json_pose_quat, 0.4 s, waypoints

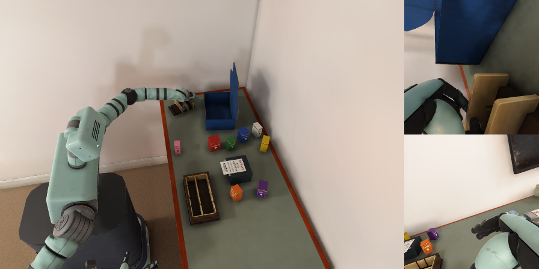R 313 -389 1040, 43 77 -46, 87 -49 0, 81, tips 13 -10 103, 18 89 104, 3 90 105. L 631 617 796, -19 55 -82, -94 -34 0, 0, tips 15 -32 90, 16 -45 92, 6 -37 55. Base. Camera 452 -696 1956, 13 65 -75, 98 -20 0
{"right": {"position": [0.313, -0.389, 1.040], "rotation": [0.262, -0.737, -0.433, -0.448], "gripper": 0.081, "thumb": [0.013, -0.010, 0.103], "index": [0.018, 0.089, 0.104], "middle": [0.003, 0.090, 0.105]}, "left": {"position": [0.631, 0.617, 0.796], "rotation": [0.176, -0.779, 0.548, 0.247], "gripper": 0.000, "thumb": [0.015, -0.032, 0.090], "index": [0.016, -0.045, 0.092], "middle": [0.006, -0.037, 0.055]}, "base": [0.000, 0.000, 0.000]}

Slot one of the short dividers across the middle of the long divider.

{"left": {"position": [0.631, 0.617, 0.820], "thumb": [0.017, -0.048, 0.080], "index": [0.019, -0.029, 0.081], "middle": [0.006, -0.038, 0.053]}}
